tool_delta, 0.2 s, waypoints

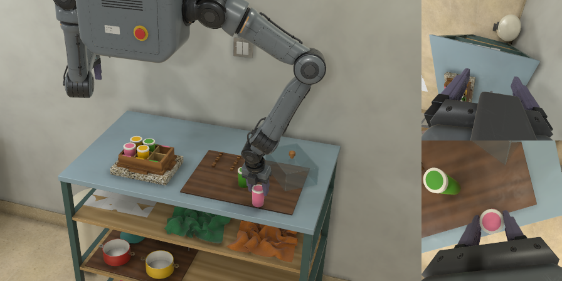R 173 1204 1746, 14 95 28, 89 0 -45, 48. L -502 1010 2267, 1 100 0, 29 -1 96, 94. Base. Camera 1288, 0 50 87, 100 0 0

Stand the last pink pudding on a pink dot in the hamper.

R509481486502500495498 L499500500 B500500500
